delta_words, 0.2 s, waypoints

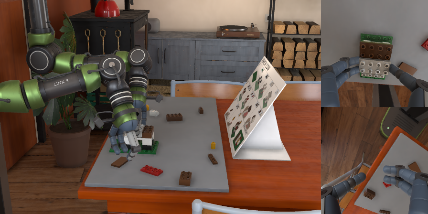R -96 492 1008, -1 100 0, -51 0 86, 34, tips 0 -26 130, 12 25 131, -12 25 130. L -76 527 1297, 0 100 3, -11 3 -99, 57, tips 0 37 138, 12 -37 139, -12 -37 139. Base. Camera 610, 0 33 95, 100 0 0

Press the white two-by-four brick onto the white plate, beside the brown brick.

R right 0 open 1t500500500i500500500m500500500 L left 1 down 11 tipaway 0 close 15t500473490i500522494m500522494 B500500500
